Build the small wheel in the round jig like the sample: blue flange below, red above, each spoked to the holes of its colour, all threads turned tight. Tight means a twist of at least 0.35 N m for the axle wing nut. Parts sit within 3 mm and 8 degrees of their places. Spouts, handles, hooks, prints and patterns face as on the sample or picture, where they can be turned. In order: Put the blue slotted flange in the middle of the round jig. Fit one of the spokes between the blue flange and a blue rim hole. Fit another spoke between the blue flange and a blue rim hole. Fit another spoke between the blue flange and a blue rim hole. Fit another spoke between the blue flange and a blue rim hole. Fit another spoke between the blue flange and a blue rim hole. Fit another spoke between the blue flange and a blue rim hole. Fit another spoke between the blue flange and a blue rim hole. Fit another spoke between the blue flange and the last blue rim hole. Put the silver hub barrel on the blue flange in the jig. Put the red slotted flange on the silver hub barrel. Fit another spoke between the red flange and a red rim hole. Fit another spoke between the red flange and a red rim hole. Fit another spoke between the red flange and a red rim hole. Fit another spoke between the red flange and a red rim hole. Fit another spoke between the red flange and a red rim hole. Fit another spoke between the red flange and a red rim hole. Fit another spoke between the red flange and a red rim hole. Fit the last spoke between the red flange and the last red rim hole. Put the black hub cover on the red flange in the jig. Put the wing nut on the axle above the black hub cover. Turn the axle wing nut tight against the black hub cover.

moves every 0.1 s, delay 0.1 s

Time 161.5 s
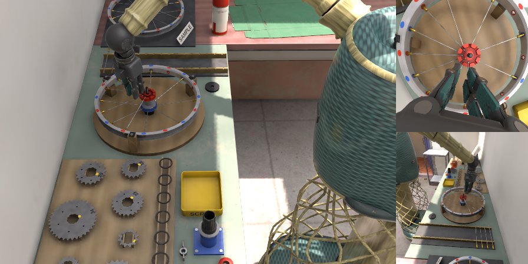C546 R446744538510599511572500430017e530623582

R489504545498542502500e507505516
R489507546499543502500e507505515
R490508545500542502500e506506514
R489508545500542503500
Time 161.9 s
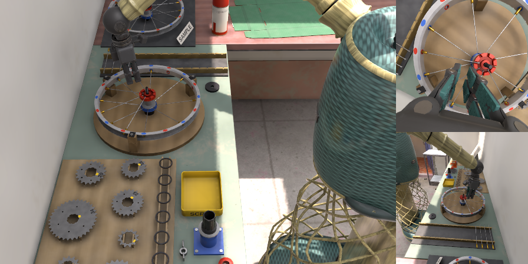C546 R441746558511599502515500401017e533625589

R489509545500543503500
R490508545501543503500
R490508545502543503500e502503505
R489508545502543503500e500506505
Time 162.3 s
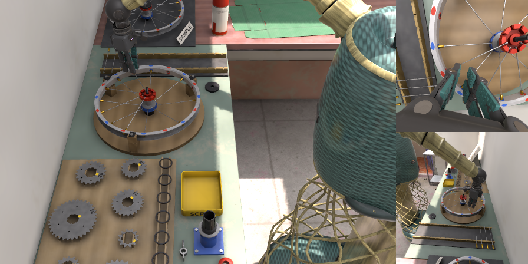C546 R436750579505600497451500413017e534627592

R489508545502542502500e497506501
R490509545503542501500e495507498
R490511543503541501500
R490515540503538502500
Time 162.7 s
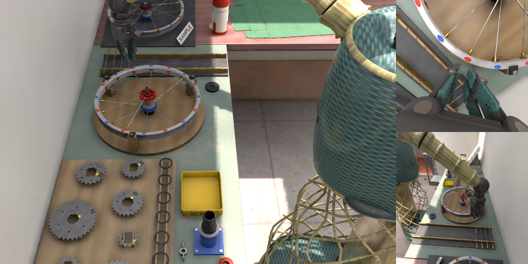C546 R431754599501600498409500460017e532631592

R492521533503531501500
R495526525502523500500
R497527515502514500500
R499524507502507501500
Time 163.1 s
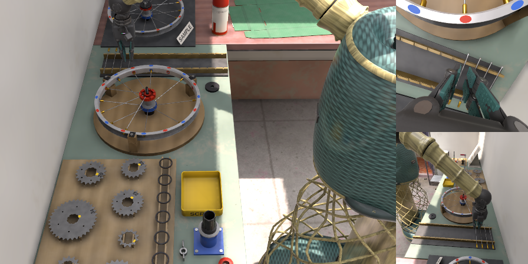C546 R428765610500600500400500495017e527639591

R500516501501503501500
R500508499
hold
R501501499
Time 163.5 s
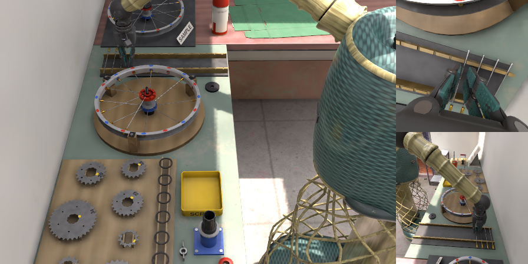C546 R428770611499600501400499498017e525642590

hold
hold
hold
R500503500e501504504
R500506501
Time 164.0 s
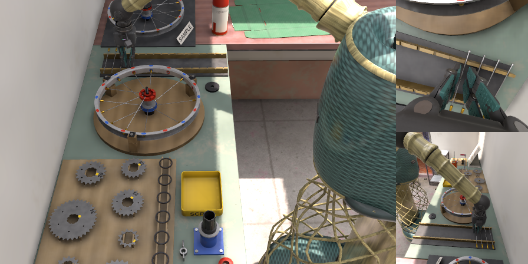C546 R428770611499600501400499498017e525642590

R501508501
R500506500
R500503499
hold
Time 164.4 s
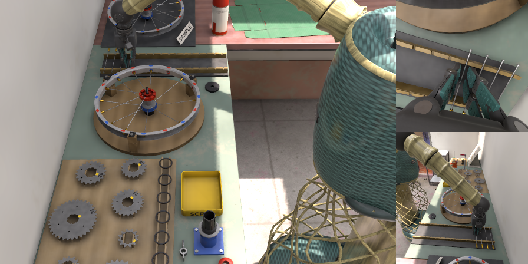C546 R428773611499600501400499498017e525645591

R500499499500500500483
hold
hold
hold
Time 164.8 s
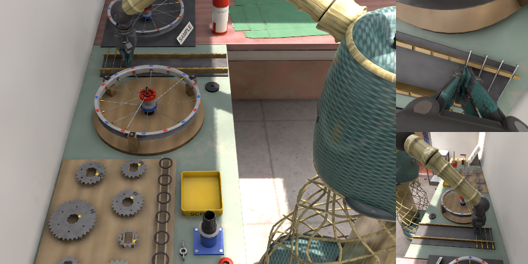C546 R428773611499600501400499498001e525645591

hold
hold
R501495500
R501489499500499500500
R502479496500495500500
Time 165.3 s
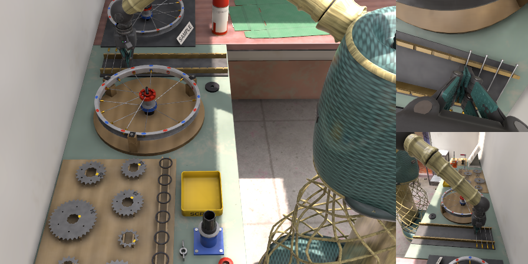C546 R428771611499600501400499497001e525643591

R503470491499491500500
R506466484498483499500
R510467477498474499500
R513475471498466499500e517482511
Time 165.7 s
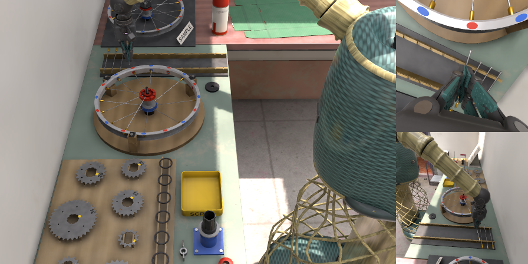C546 R431758605500600499404499472001e531633593

R514482466497460498500
R515488464497457498500
R515490464497457497500
R516491463497457497500e507497506
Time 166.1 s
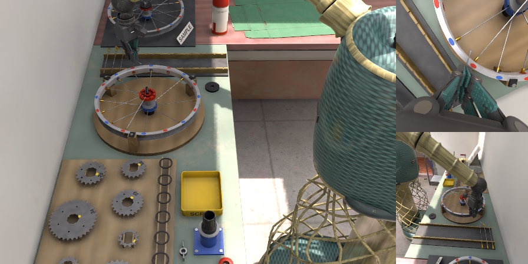C546 R437752592503600497433500426001e536629596

R516490463498456497500e506498506
R516490464499456496500
R516491464499457496500
R515492464500457496500e500495496
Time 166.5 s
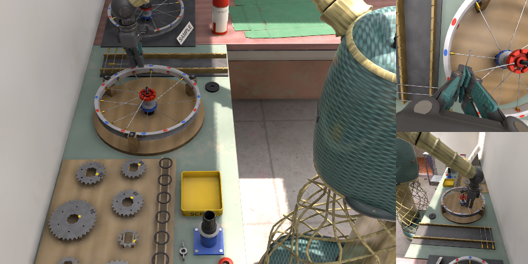C546 R445748574511599500501500400001e538626596

R515491464501457496500e500494495
R516491464501457497500
R516491464501457497500
R515490464502457497500e499490490
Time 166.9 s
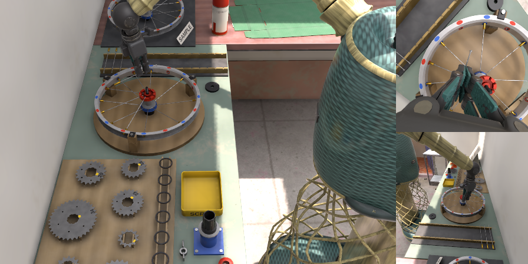C546 R451745561513599509556500417001e538623594

R515490464503457497500e500490490
R515491465503457498500e501489490
R515492465503457499500e501489490
R514496465503458499500e500490491
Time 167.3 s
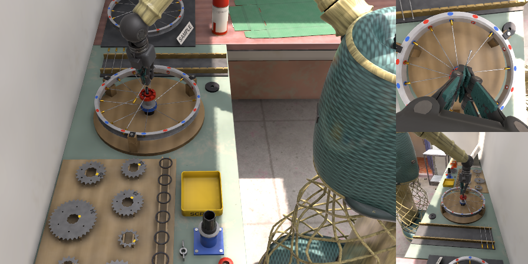C546 R458740543505597522597500477001e538617588

R514504467503461500500e498494491
R511515473502468500500e494501492
R508524480501476500500e490507493
R505528488500485500500e489510495
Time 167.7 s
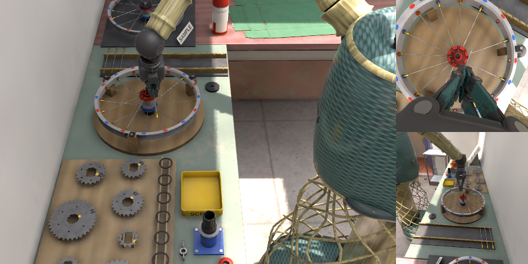C546 R463744532494596526597500522001e537616585

R503526494500493500500e489511496
R501518498e493509498
R500509500500499501500e496505499
R500503500
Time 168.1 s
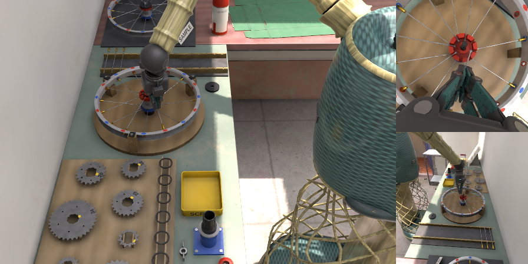C546 R464754530491596525595500533001e532621583

hold
hold
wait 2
R500500499
R500502497499500499500
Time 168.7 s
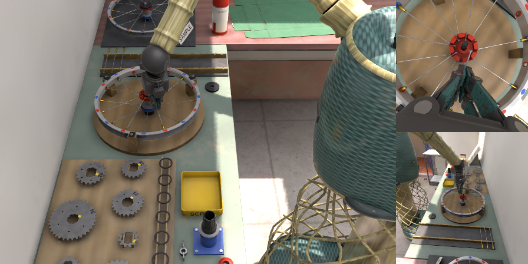C546 R464755530491596525594500533001e532621583

R500503495498499499500
R499503495498498499500
R499502496498497499500
R498502496499496500500
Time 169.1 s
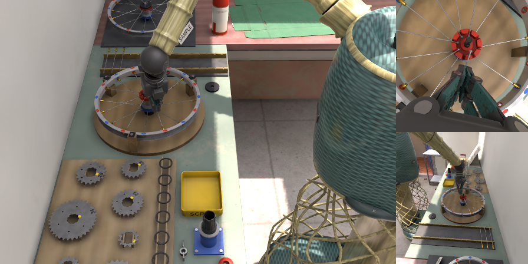C546 R464756528492597522594499535001e531622584

R498503496498496500500
R498503497497497499500
R499504499497498499500
R500505500497500499500
